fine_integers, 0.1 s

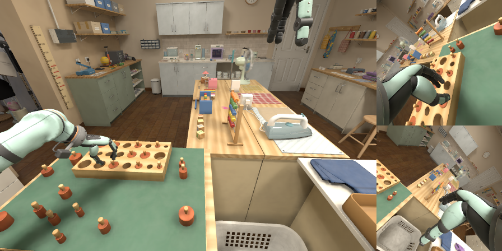R 464 -98 507, 0 0 -100, 100 0 0, 81, tips 13 -10 103, 18 89 104, 3 90 105. L 543 351 148, 1 0 -100, -81 59 -1, 24, tips 13 -21 104, 20 -58 105, 5 -58 106. Base. Head 7 20. Camera 179 13 512, 86 12 -50, 13 -99 -2
46362,-9816,50740,22174,22197,-29,8060,1261,-1036,10329,1783,8898,10428,339,8962,10528,54251,35136,14804,-14202,27906,-47,2436,1276,-2087,10439,2023,-5771,10544,499,-5794,10559,0,0,0,1285,3540

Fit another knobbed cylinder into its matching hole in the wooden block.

46361,-9836,50760,22172,22186,-17,8060,1258,-1031,10331,1785,8896,10429,337,8960,10529,50806,36724,13787,-11890,29071,-18,2431,1275,-2096,10439,2001,-5846,10527,498,-5789,10556,0,-17,1,1266,3548
